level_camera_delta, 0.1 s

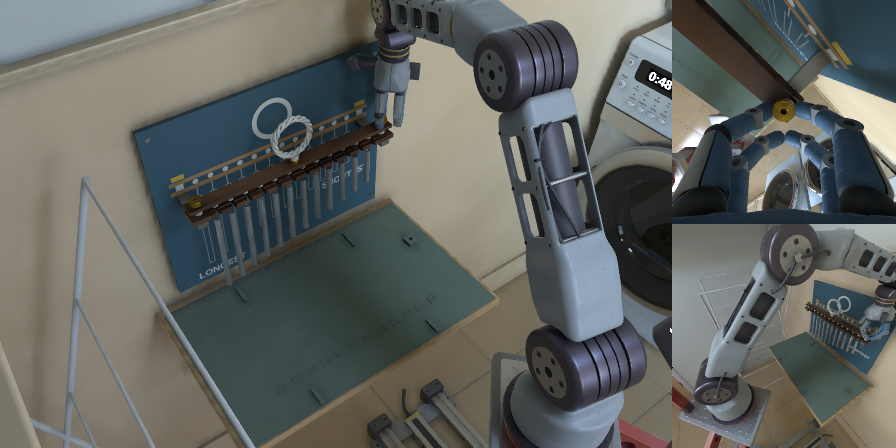R 106 811 1109, 0 100 1, 17 -1 99, 20, tips 18 -17 146, 18 18 146, -18 8 144, -18 -7 143. Base. Camera 1165, -1 71 70, 100 1 0

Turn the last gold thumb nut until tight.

R496500493500557500485t500509497i500486495m500497499r500503499
